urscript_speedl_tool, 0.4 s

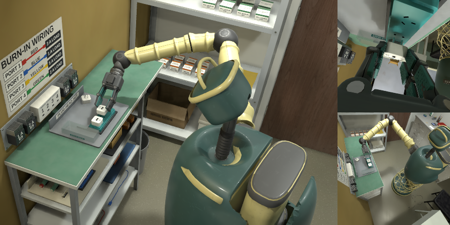R -189 1109 1382, -28 58 -77, 94 1 -33, 41. Base. Camera 1203, 6 63 77, 100 -9 0

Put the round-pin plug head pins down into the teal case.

speedl(in_tool([0.018, 0.000, 0.015, 0.00, 0.00, 0.00]), a=5)
rq_move(184)
set_base([0.000, 0.000, 0.000])
